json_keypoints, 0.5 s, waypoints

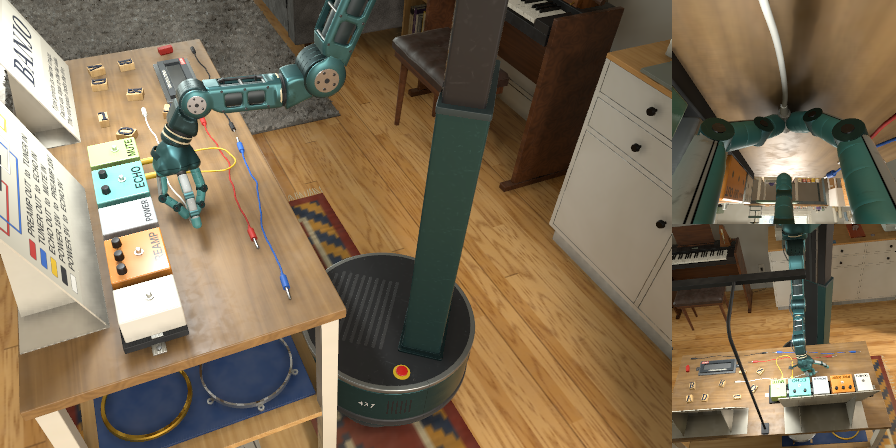R 403 318 837, -29 35 -89, -95 -22 22, 50, tips 0 -8 148, 10 6 150, -70 40 153. Base. Camera -136 1138 1668, 19 -71 -68, -96 -26 1
{"arm": {"points": [437.0, 276.0, 943.5, 436.1, 326.2, 829.0, 369.3, 310.8, 844.3], "thumb": [0.0, -8.1, 148.0], "index": [9.9, 5.7, 149.7], "middle": [-70.0, 40.4, 153.1]}, "base": [0.0, 0.0, 0.000]}

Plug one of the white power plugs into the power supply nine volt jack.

{"arm": {"points": [448.3, 254.8, 966.2, 463.1, 305.8, 848.9, 373.0, 294.3, 869.5], "thumb": [0.0, 15.2, 131.3], "index": [-23.0, -14.1, 118.3], "middle": [-81.3, 46.2, 148.0]}}
